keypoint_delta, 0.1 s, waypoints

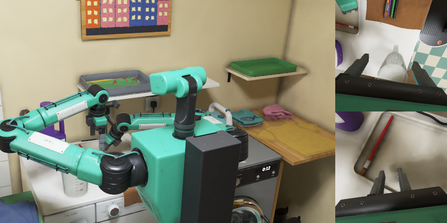R -274 945 1786, -49 84 25, 47 1 88, 29. L -264 766 1539, -5 100 8, 47 10 -87, 101. Base. Camera 991, 2 38 93, 100 -5 0

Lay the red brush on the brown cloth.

R448502499511500535532500520 L501499500499501500498500500 B500500500
